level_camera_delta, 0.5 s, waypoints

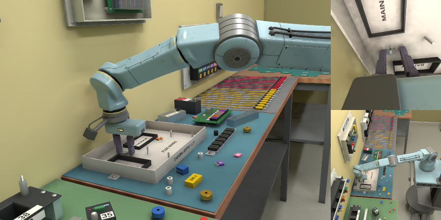R -143 328 794, 4 100 8, 91 0 -41, 28. Base. Camera 342, -2 27 96, 100 6 0

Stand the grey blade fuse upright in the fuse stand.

R500501500500499499472 B500499500
